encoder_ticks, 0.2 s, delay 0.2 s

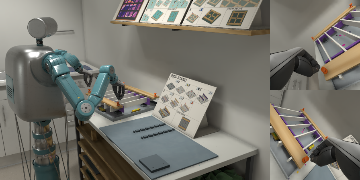R joints 13 40 4 133 45 -94 12, 412 -299 145, 1 -1 -100, 96 26 0, 0, tips 14 45 123, 22 50 125, 5 49 124. L joints 84 32 -92 132 43 -103 107, 403 102 145, 0 0 -100, -98 -19 0, 0, tips 13 -45 122, 21 -50 125, 4 -49 125. Torso joints 356. Base. Camera -474 -1719 687, 56 78 -28, 81 -59 -2
2196,2502,2096,3561,2563,974,2184,0,14,45,123,22,50,125,5,49,124,3007,2414,1003,3552,2533,879,3262,0,13,-45,122,21,-50,125,4,-49,125,356,0,0,2048

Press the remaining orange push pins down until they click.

2190,2502,2102,3559,2573,976,2178,0,17,60,116,20,38,119,5,44,122,3007,2414,1004,3551,2534,879,3261,0,17,-59,116,20,-38,119,5,-44,122,356,0,0,2048
